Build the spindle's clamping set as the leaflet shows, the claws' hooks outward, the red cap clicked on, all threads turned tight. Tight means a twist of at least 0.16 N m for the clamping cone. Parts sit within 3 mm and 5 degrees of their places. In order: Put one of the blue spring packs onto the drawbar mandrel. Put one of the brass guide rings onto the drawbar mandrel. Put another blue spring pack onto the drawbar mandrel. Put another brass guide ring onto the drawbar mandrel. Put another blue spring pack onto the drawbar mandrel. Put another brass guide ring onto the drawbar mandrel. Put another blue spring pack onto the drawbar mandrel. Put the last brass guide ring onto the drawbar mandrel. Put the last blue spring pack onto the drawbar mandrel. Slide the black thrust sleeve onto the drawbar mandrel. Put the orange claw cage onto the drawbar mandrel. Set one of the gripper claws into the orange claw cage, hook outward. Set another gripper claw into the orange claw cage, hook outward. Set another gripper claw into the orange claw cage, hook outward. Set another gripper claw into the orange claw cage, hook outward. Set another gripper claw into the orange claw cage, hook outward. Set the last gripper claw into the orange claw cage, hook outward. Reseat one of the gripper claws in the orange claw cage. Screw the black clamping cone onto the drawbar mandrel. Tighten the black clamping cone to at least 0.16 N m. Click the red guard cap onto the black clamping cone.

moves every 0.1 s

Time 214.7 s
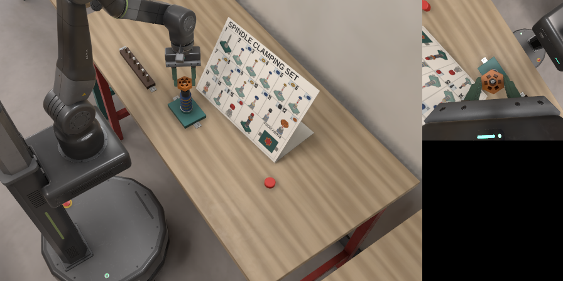C556 R473809511501597474400500495047e413689495

R500514502
R499514500
R499513499
R499510500500500500517
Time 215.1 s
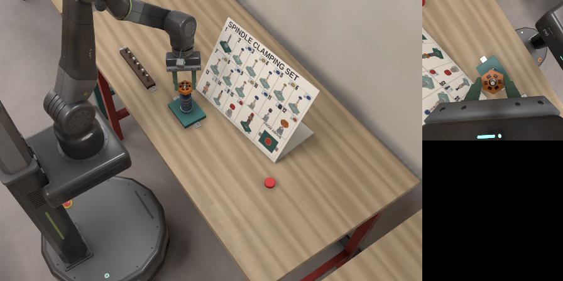C556 R473815512501597474400500495047e417690499

R500506499
hold
hold
R499499500
hold
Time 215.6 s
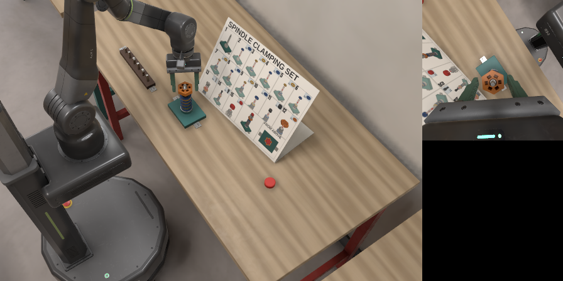C556 R473816512501597474400500495064e418691500

hold
hold
R498494506501498500500
R496490513501496500500
R491492518501492500500
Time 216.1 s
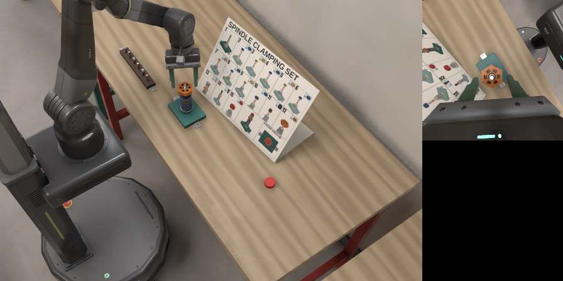C556 R472814515502597475400500491064e416690499

R486498521502488500500
R481504523503486500500
R477508523504484501460
R473512523506483502500
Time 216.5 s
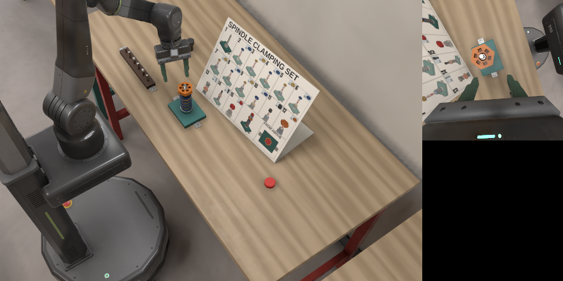C556 R464816526507598481405500469064e411690501

R470515524507484503500
R466517526507485503500
R464518528508487504500
R462518529508490505500
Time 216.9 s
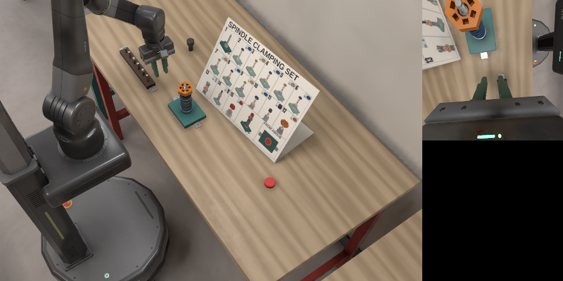C556 R449824537505600492414500449024e407690505

R463518529508493505500
R469517524506497504500
R476515518504499502500
R483512511502500501500
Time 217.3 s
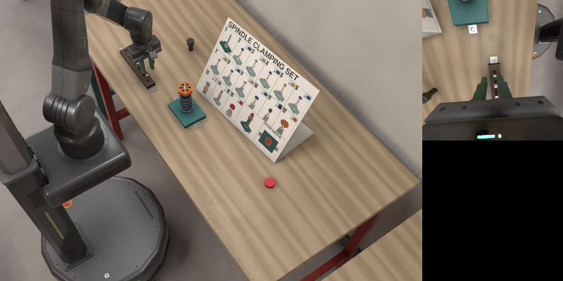C556 R437831547501600500416501445024e405692512

R489510505
R495505502
hold
hold
hold
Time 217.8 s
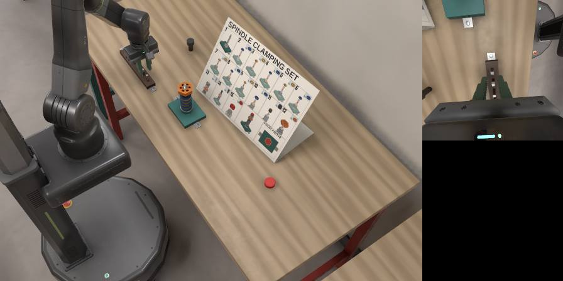C556 R435833548501600500416500445024e404693515

hold
R500508499500500501500
R500515499
R500515499
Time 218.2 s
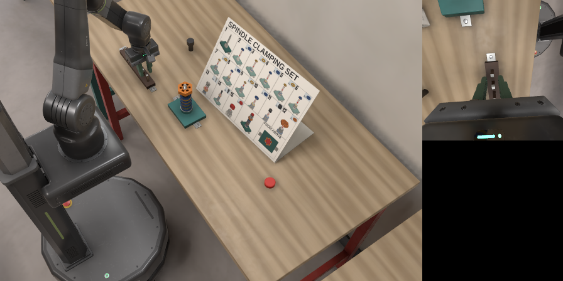C556 R435837548500600500416500445024e406695519

R500510499
R500505499
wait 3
R500499499500500500476
hold
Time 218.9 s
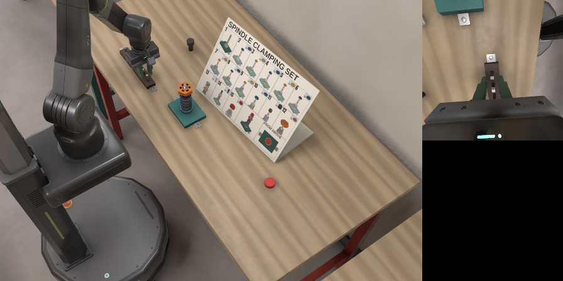C556 R435839548500600500416500445024e407696521

R500500499
hold
hold
hold
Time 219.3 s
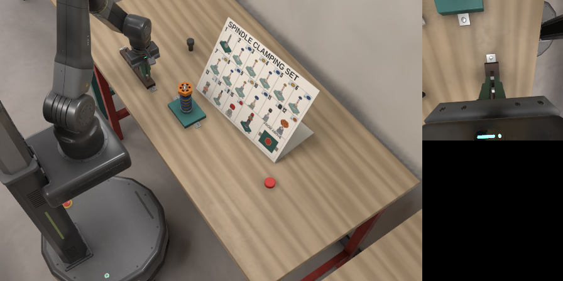C556 R435839548500600500416500445007e407696521

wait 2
R500491499
R500482499
R502480496
R507482493
